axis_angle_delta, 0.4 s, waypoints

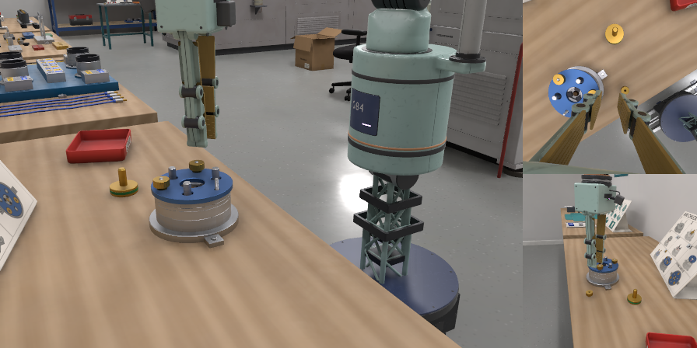R 777 353 981, 0 0 -100, -68 -73 1, 36. Camera 1084 1135 1231, -44 -82 -37, -88 48 -1

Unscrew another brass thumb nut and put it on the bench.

position: 2.3 2.9 -0.2; rotation: 0.01 -0.01 -1.00 36.6
